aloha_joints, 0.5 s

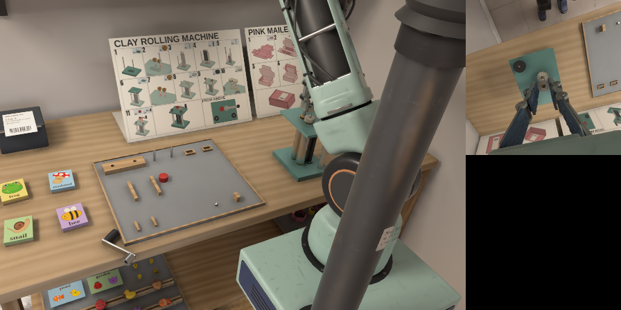R joints -14 40 -62 98 39 66 122, 460 -246 209, 0 0 -100, 4 100 0, 23. Torso joints 416. Base. Camera -280 430 698, 70 -43 -57, -47 -88 9
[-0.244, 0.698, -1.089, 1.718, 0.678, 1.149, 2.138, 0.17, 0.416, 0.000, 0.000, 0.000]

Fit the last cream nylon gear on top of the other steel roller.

[-0.238, 0.731, -1.092, 1.673, 0.701, 1.175, 2.226, 0.00, 0.416, 0.000, 0.000, 0.000]
